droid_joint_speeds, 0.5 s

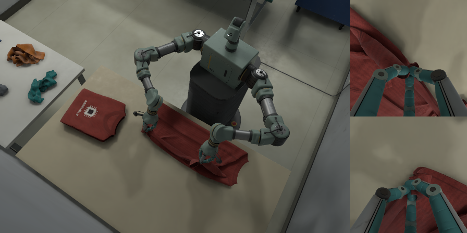R joints 93 28 -99 93 -133 83 37, 622 -108 66, 40 6 -91, -90 -14 -40, 0, tips 0 -3 144, 10 -6 143, 1 7 143. L joints 104 51 -100 109 -131 90 38, 570 270 141, 43 2 -90, 90 6 43, 2, tips 0 10 145, 9 -3 144, -8 -2 143. Torso joints 260. Base. Camera 994 409 1506, -34 -28 -90, -66 75 2

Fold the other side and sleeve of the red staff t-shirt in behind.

[-0.06, 0.08, -0.02, 0.22, -0.28, -0.08, 0.26, 0.81, 0.000, 0.000, 0.000, 0.000, 0.000, 0.000, 0.000, 0.000, 0.000, -0.05, 0.10, -0.03, 0.46, -0.34, 0.16, 0.57, 0.88, 0.000, 0.000, 0.000, 0.000, 0.000, 0.000, 0.000, 0.000, 0.000, 0.000, 0.000, 0.000, 0.000]
